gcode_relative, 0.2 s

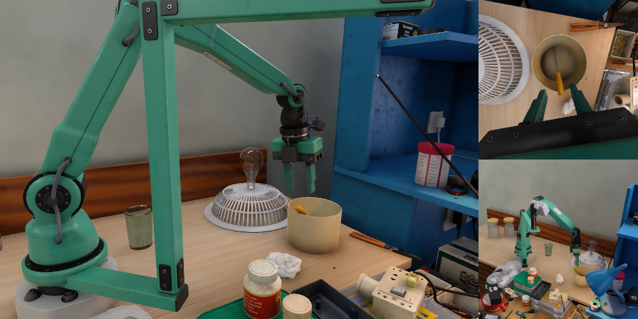R 315 -400 163, 11 -13 -99, -41 -91 8, 45. Camera -397 -440 396, 94 26 -23, 27 -96 0

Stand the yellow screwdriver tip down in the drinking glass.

G91 G1 X1.1 Y-3.2 Z-18.5 A0.1 B0.0 C-0.2 S37.6
